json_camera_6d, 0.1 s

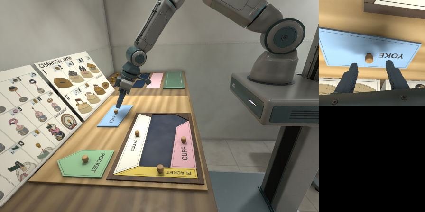R -184 -14 749, -39 86 33, 13 41 -90, 50. Base. Camera 369, -3 -91 -42
{"arm": {"position": [-0.184, -0.014, 0.749], "rotation": [0.911, 0.313, 0.270, 0.127, 0.410, -0.903], "gripper": 0.050}, "base": [0.000, 0.000, 0.000]}

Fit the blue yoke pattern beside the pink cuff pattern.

{"arm": {"position": [-0.188, -0.017, 0.755], "rotation": [0.903, 0.303, 0.306, 0.170, 0.401, -0.900], "gripper": 0.050}, "base": [0.000, 0.000, 0.000]}
